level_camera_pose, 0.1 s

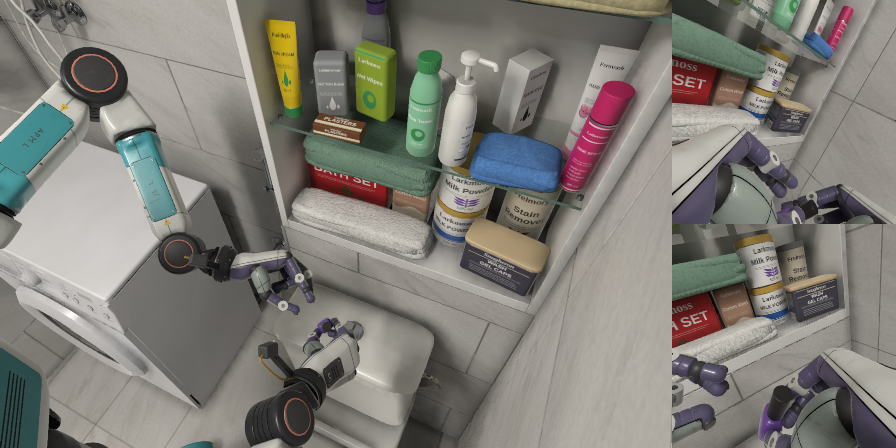R -64 742 349, -23 63 74, 95 0 30, 13, tips 14 32 122, 24 66 123, 6 55 120, -8 29 64, -17 31 56. L -103 678 375, 61 44 -66, -76 7 -65, 17, tips 15 -31 121, 23 -62 123, 7 -63 124, -8 -30 74, -17 -31 64. Camera 1755, -5 78 62, 100 6 0
R484686337477563574595500530013t500500500i500500500m500500500r500500500l500500500 L474670344561544434424507435017t500500500i500500500m500500500r500500500l500500500

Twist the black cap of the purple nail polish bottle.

R489693339484572567597501522000t506520492i496478494m500500499r500500499l501501501 L469667351563534430425503434030t500506501i500493501m500493499r500499502l499499505
